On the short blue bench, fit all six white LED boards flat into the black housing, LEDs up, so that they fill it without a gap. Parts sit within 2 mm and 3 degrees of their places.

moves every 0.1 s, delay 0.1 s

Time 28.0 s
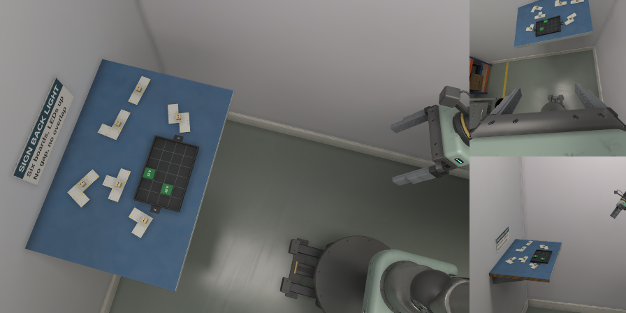C574 R578677301442581491517523596110e639665228

hold
B505500500
B518500500
B534500499
B545500499
B548500499
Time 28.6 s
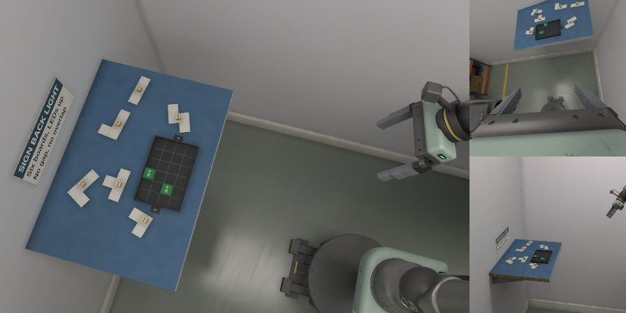C574 R566677304442581491517523596110e627665231

B542500500
B529500500
hold
hold
hold
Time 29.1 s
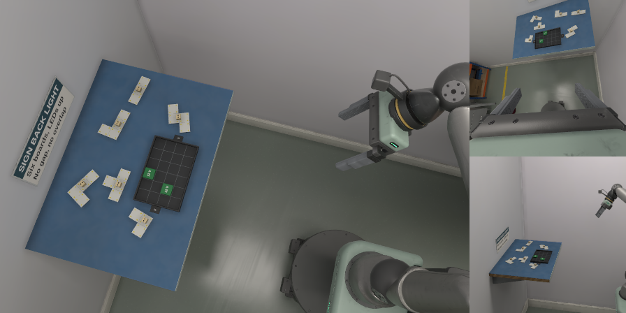C574 R553677308442581491517523596110e614665234

hold
hold
hold
R500499500
R500495500e500495500
R500489500e500489500
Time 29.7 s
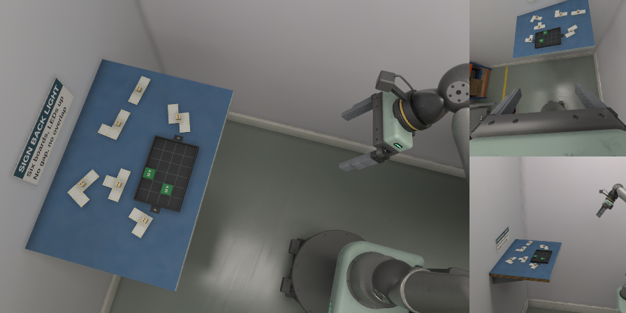C574 R554676307442581491517523596110e614664234

R500484500e500483500
R500480500e500480500
R500476500e499479501
R500475500e499480502
R500478500e499480501
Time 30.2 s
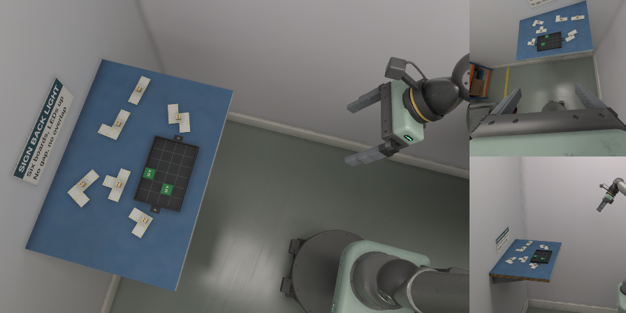C574 R554664307442581491517523596110e614654235

R500480500e500480500
R500480500e500480500
R500481500e500480500
R500481500e500480500
R500480500e500480500
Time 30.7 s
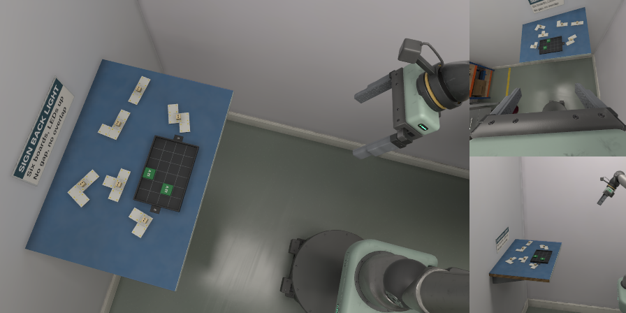C574 R554653307442581491517523596110e614642235

R500481500e500480500
R500481500e500480500
R500480500e500480500
R500480500e500480500
R500480500e500480500
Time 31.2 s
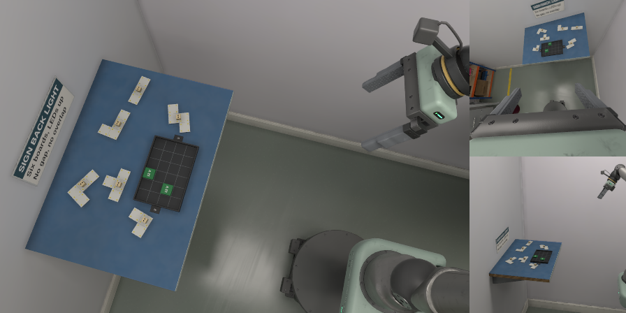C574 R554642307442581491517523596110e614631235

R500480500e500480500
R500481500e501480500
R500482500e501480500
R500482500e500480499
R500484500e501480498
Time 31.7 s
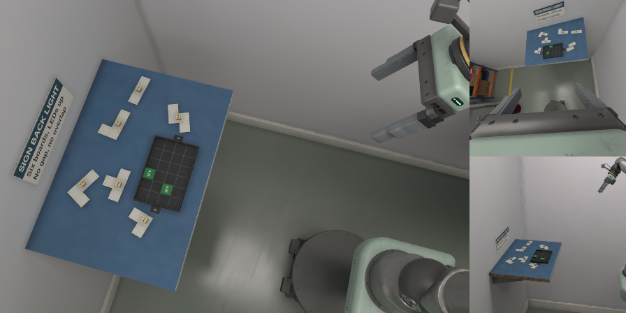C574 R554631307442581491517523596110e614620234

R500490500e502484498
R500496500
hold
hold
hold
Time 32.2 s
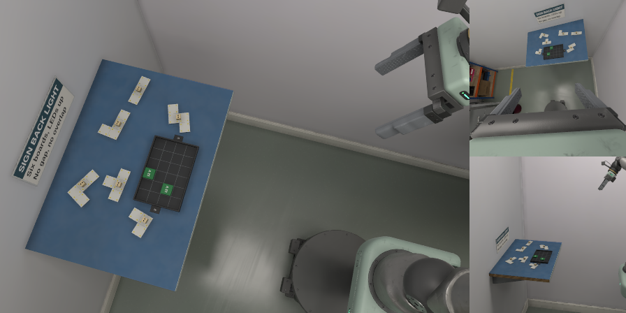C574 R554629307442581491517523596110e615616234

R500499500
R500499500500500500460
R495503501500500500460
R489509503501501501460
R481516506501501501467
R475521508502501501500
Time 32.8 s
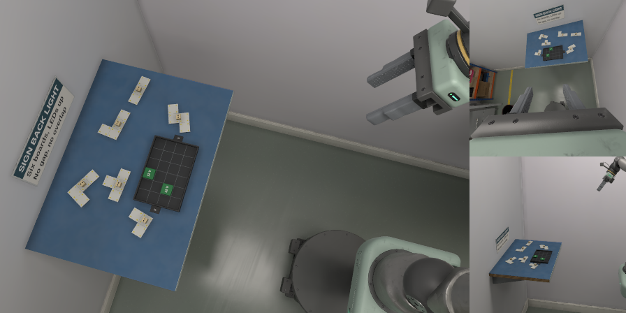C574 R549632309441581492517522596038e614616234

R467527510502501502500
R463531510502502503500
R461532511503502503500
R461532511503502502500
R461532511503502502500
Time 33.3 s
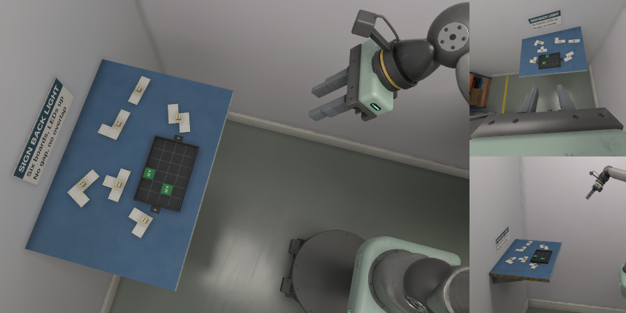C574 R529649314438578497519519596038e609615238

R461532512503502503500
R460533512503502503500
R460533512503502502500
R461532511503502502500
R461532511502502503500
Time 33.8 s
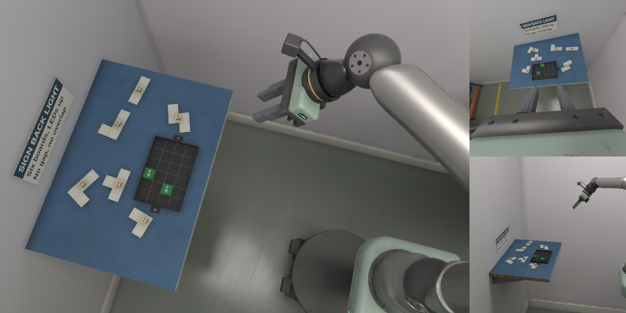C574 R506668320435576503522515596038e599616247

R461532512502502503500
R461532512503502503500
R461532511503502503500
R461532511503503502500
R460532512503503502500
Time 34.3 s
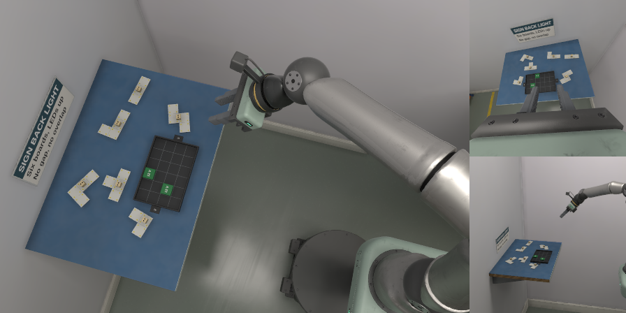C574 R485686327432573509525512596038e584620257

R460532511503502503500
R461532512503502503500
R461532512503502502500
R460532512503502502500
R460532512503502503500
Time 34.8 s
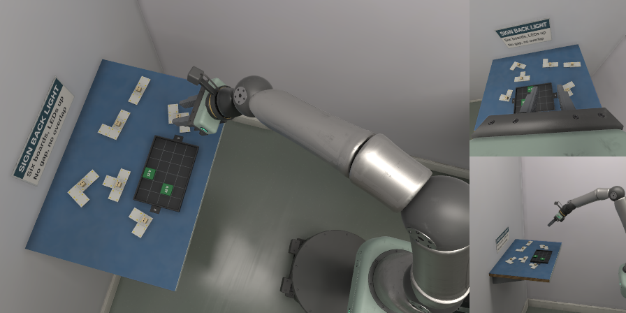C574 R463704333430569515528508596038e566629268

R461532512503502503500
R461532512503503503500
R460532511503503502500
R460532511503502502500
R460532512503502503500
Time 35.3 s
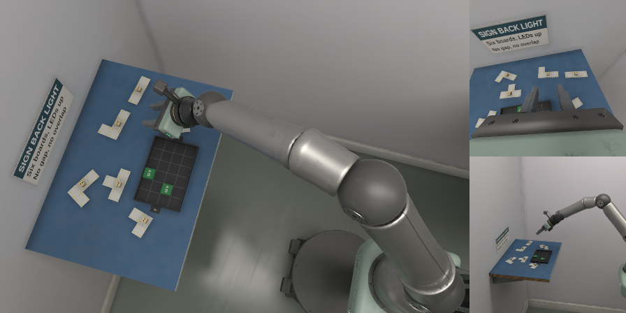C574 R441723338428566522532504595038e548645277

R461532513503502503500
R464529511503502502500
R467525509503502502500
R473520507502502502500
R479516506501502502500
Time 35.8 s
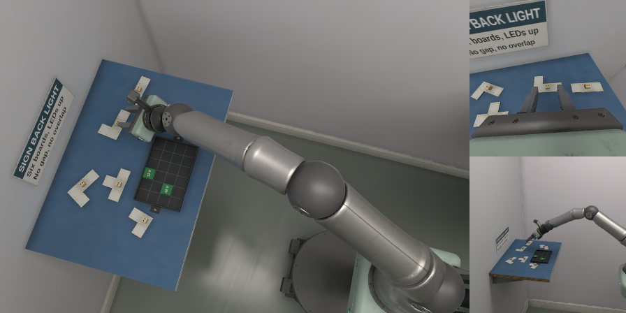C574 R422738344426562527536501593038e533665280

R486510505
R492506503501500501500
R496503502
hold
hold
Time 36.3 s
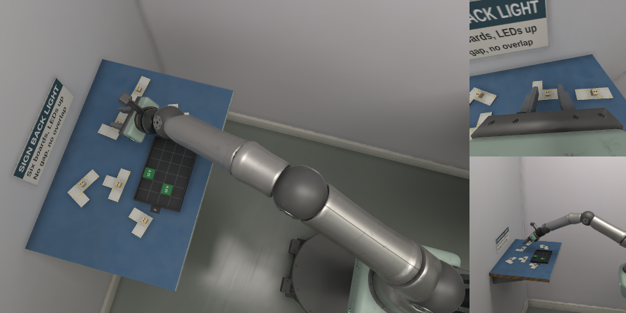C574 R418742345426561529536500593038e530671281

hold
R498506500
R495513501
R492518501
R492518501
R494516501
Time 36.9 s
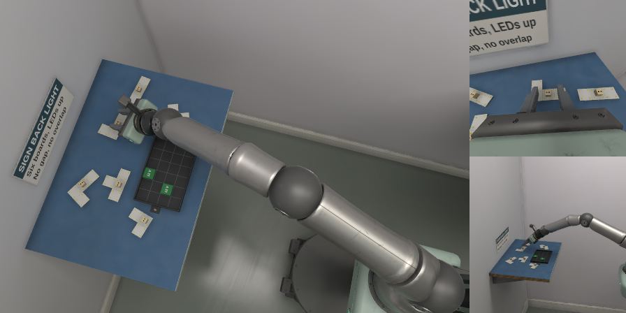C574 R415748345426561529536500593038e527678281

R496512502
R498508502
R499505501
R499502500
hold
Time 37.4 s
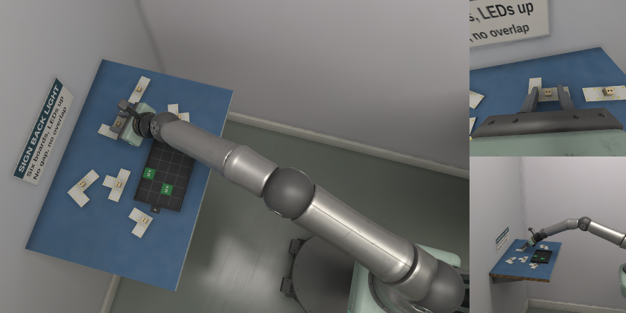C574 R413753346426561529536500593038e526682282

R500500500
R500500500500501500462
hold
R500500500
hold
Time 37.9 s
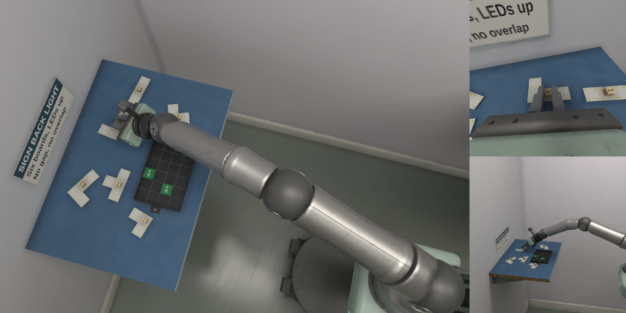C574 R413753346426561529537500593012e526682282

hold
hold
R500493499
R502485498
R506479493500499500500
R511479488
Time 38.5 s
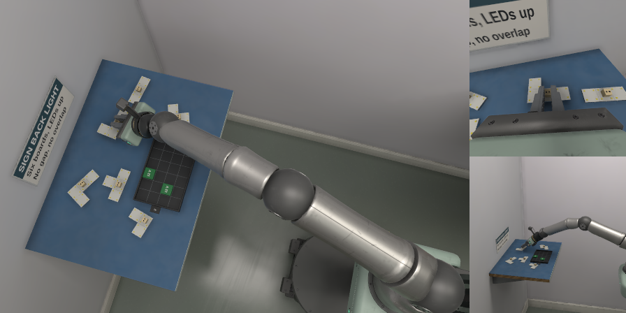C574 R414749345426561529537500593012e527677281

R518481481500499500500
R524487474500498500500
R529494468500497500500
R532499465499497499500
R533499463499497499500e544480531
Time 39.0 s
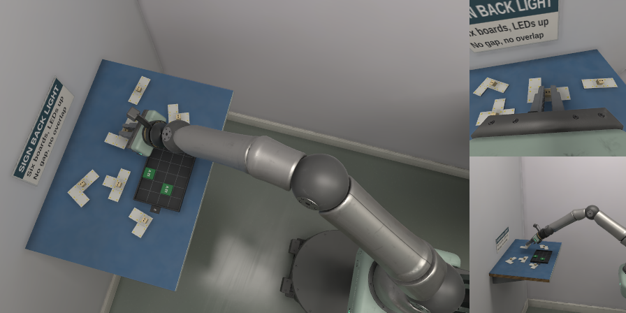C574 R427742332425560527534500594012e545658289

R533500462500497500500e540486527
R532499463500497500500e535489520
R532500463499497500500e531490514
R533501463499497500500e527489509
R532501464500497500500
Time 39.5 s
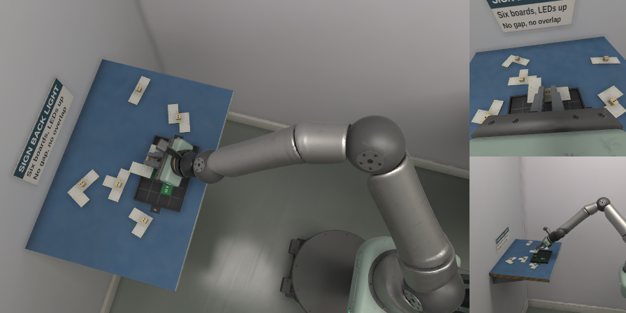C574 R445741311424561523529500596012e564650299

R528502469500497500500
R524505474
R517508482499499500500
R510510489
R504512495
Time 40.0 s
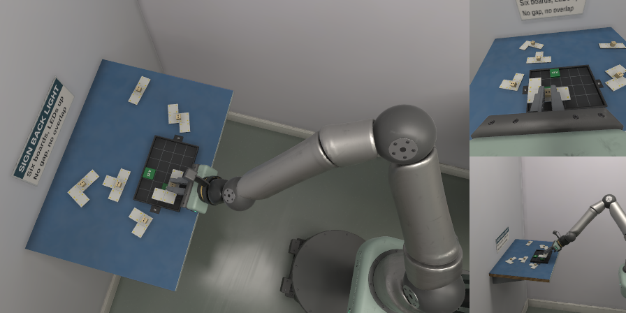C574 R458743297423561520525500597012e570649302

R501513498
R500510500
R500507501
hold
R500501500
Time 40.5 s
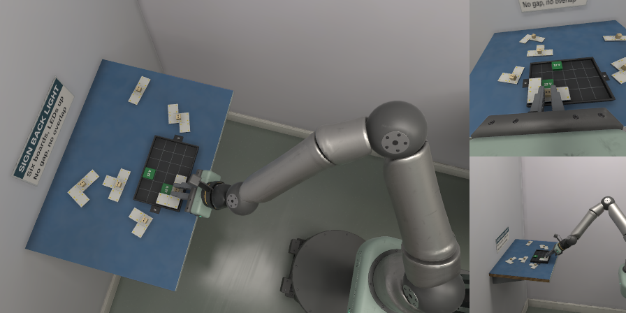C574 R459748296423561520525500597012e569653305

hold
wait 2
R500501500
R499502500
R499503500
R500504500
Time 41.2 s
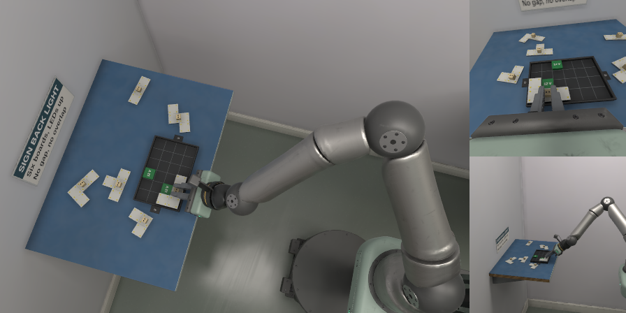C574 R459749296423561520525500597012e569654305

R501505500
R500505500
R500504499
R501502498
hold
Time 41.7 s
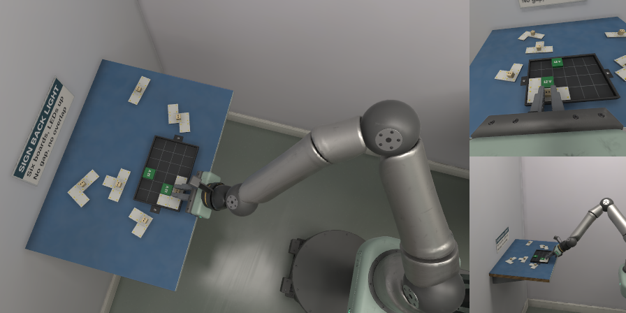C574 R459752296423561520525500597012e568656307

hold
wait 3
R501501499500500500511
hold
R500500500
hold
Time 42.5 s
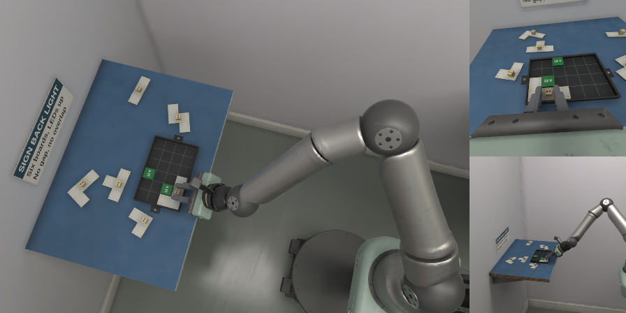C574 R459752296423561520525500597023e568656307

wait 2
R500493500
R500485502
R497482507
R494484516500501500515
R490487527
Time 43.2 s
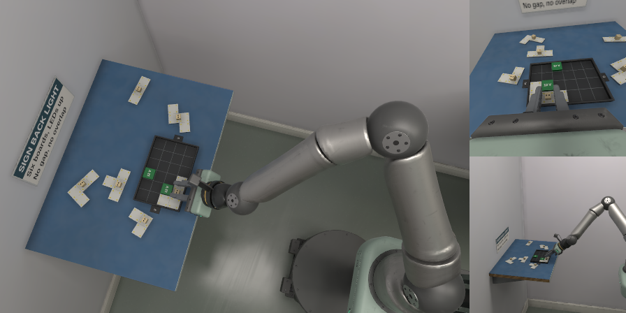C574 R458746298423561520525500597026e570651304

R486490536500502500500
R483495543500502500500
R481498547500502500500
R481500549500503500500
R481500549500503500500
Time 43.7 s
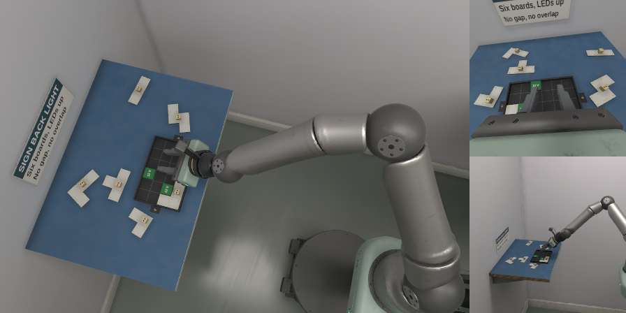C574 R449742320424561523529500596038e565653303

R481500549500503500500
R481501549500503500500
R481501549501503500500
R481500549501503501500
R481500549500503501500
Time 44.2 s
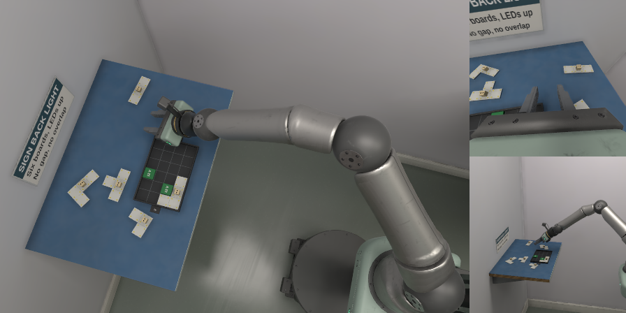C574 R438742348425561527534500594038e550661298

R482501549500503500500
R483506542
R486512535500502500500
R491513525
R495511513501502501500
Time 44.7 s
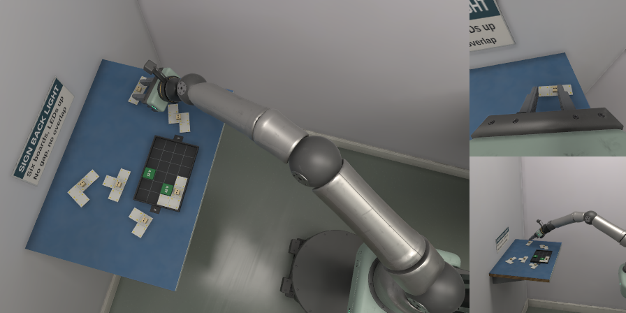C574 R429745370426561529537500593038e536682297

R499506506
hold
R500500501500500500500
hold
hold
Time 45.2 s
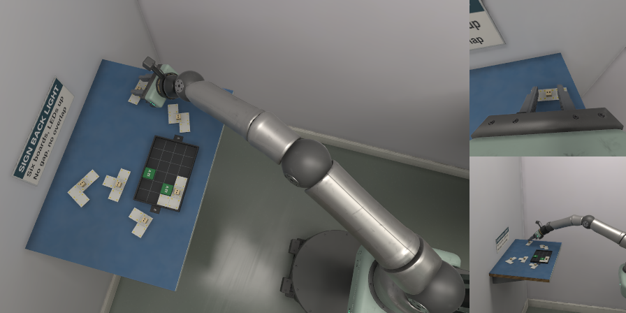C574 R428748373426560531538500592038e536684298

R497507501
R495512502
R495514502
R497509501
R499505501
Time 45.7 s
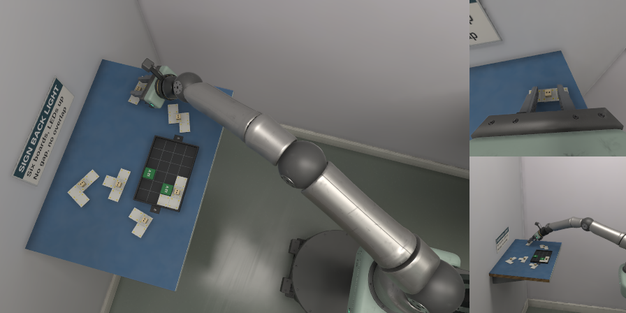C574 R426752374426560531538500592038e534691298

hold
R500500500
R500500500500500500462
hold
R500500500
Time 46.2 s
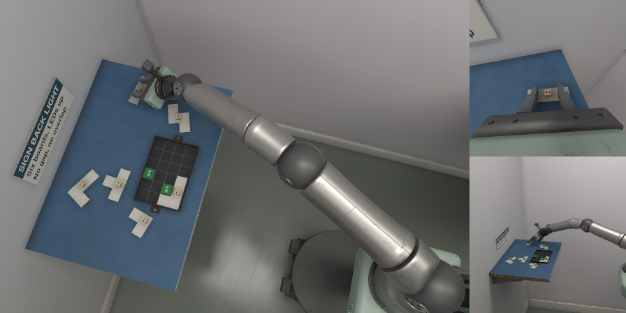C574 R426753374426560531538500592013e534691299

hold
hold
hold
R500493499
R501485498
R502479492
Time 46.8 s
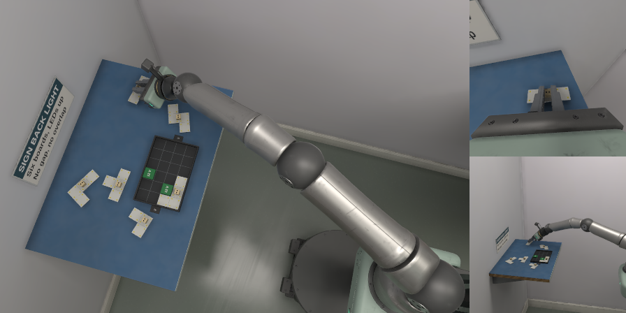C574 R426750373426560531538500592012e535688298

R504479486500499500500
R507481477500498500500
R511486469500497500500
R513493461500496500500e522462501
R514498458499496499500e526468504
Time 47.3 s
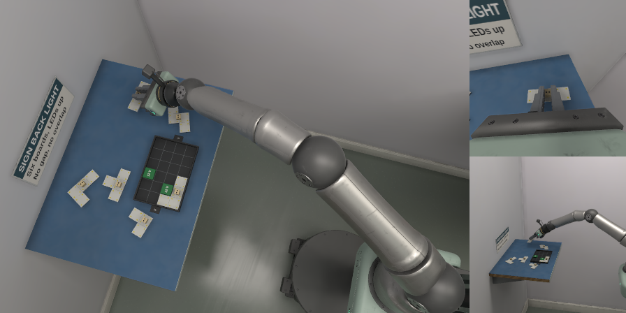C574 R431741359425560528534500594012e543668296

R513500457499497499500e526474506
R513500456500496500500e526479508
R514500456500496500500
R514501458499496500500
R511501462499496500500
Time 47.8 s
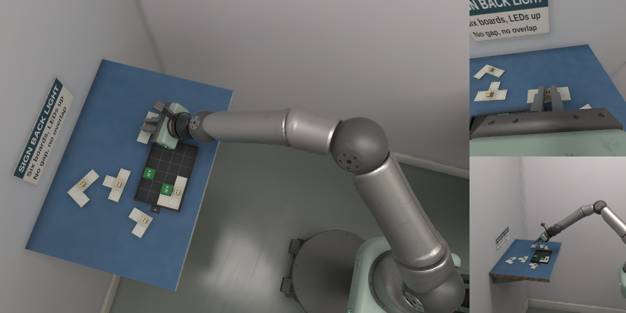C574 R439741335423560523528500596012e558657301

R509504469500497500500e514497507
R507507478
R504509487499499500500
R502513495
R500514498
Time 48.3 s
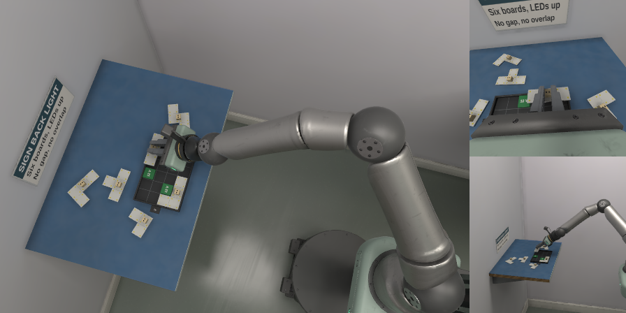C574 R442745324423560520525500597012e562659305

R500511500
R500507500
R500503501
hold
hold
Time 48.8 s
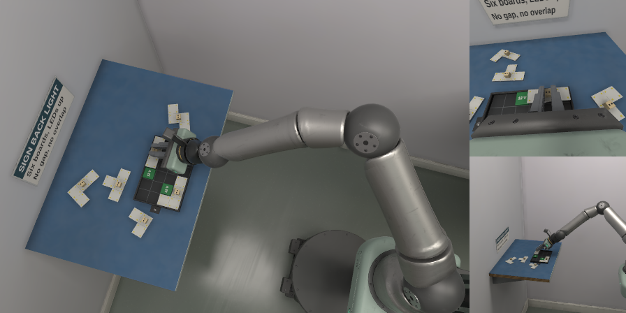C574 R442749324423560520525500597012e562662307

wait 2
R500501500
R500502500
R500503500
R501504500
R501505500
R500505500
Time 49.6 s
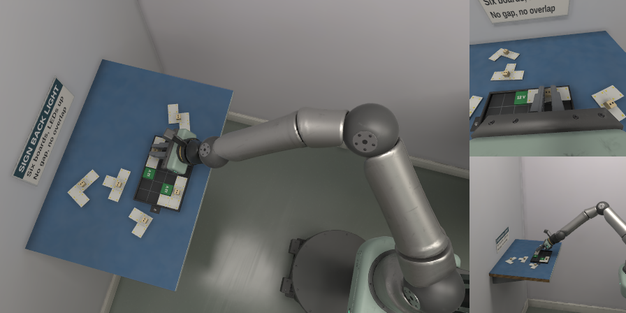C574 R443750324423560520525500597012e562664309

R498504500
R498502500
R499501500
hold
hold
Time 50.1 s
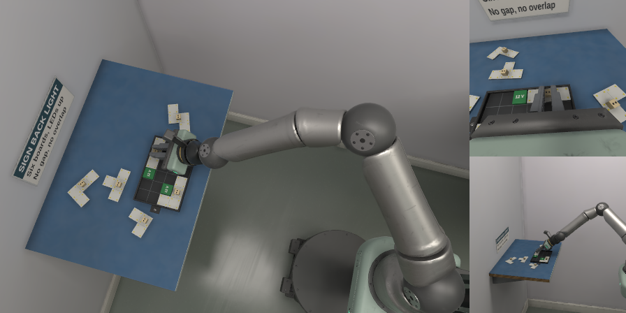C574 R442752324423560520525500597012e562665309

hold
hold
R500500500501500500511
hold
R500500500500500500500
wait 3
R500493500
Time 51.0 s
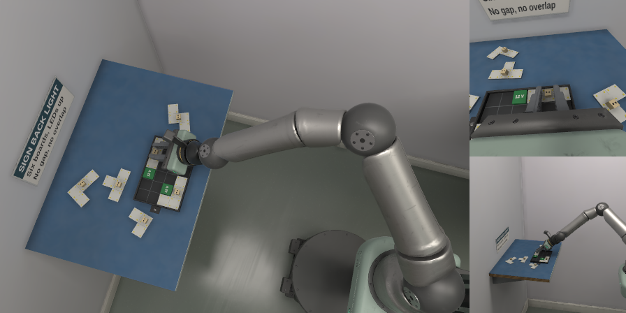C574 R442752324423560520525500597023e562665309

R500486501
R504483505500498500500
R508484513500495500515
R514486523499492499500
R518489528499489498500
